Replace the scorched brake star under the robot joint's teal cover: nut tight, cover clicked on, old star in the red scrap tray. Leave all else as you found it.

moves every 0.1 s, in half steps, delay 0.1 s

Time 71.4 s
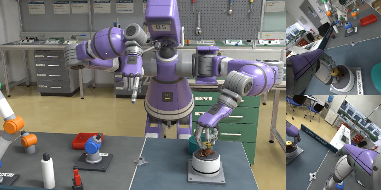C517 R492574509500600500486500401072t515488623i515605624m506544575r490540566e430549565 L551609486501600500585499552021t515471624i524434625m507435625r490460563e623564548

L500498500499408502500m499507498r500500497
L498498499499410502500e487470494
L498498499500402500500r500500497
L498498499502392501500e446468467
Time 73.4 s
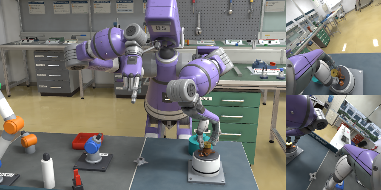C517 R492574509500600500486500401072t515488623i515605624m506544575r490540566e431549565 L551609486500600500417500444030t514477625i524431625m506432625r490458557e567552534

L497502500r500502506
Lr500501505
Lm501500500r500500504
hold
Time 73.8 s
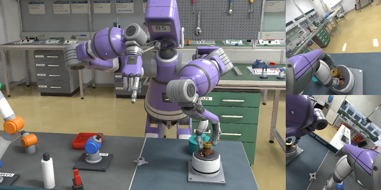C517 R492574509500600500486500401072t515488623i515605624m506544575r490540566e431549565 L551609486500600500417500444036t515479625i524428625m506428625r490460564e567552534

hold
L500500500500546500500r500500501
L500500500500592500500
L500498503500608500500e567440517
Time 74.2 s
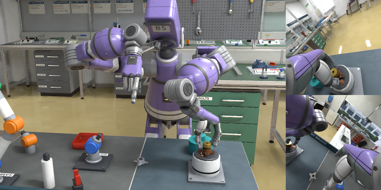C517 R492574509500600500486500401072t515488623i515605624m506544575r490540566e431549565 L551609485500600500406500465036t515479625i524428625m507428625r490460566e569550534

L499498502499610502500
L500500500500612500500
L499502502502612501500e598498515
L500502503502608501500
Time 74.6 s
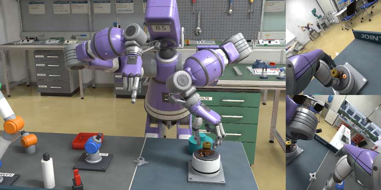C517 R492574509500600500486500401072t515488623i515605624m506544575r490540566e430549565 L551609485500600500411500545036t515479625i524428625m507428625r490460566e585539538

L502500501500610500500
L499500502500612500500e606532530
L500500500500612500500
L503502500500608503500
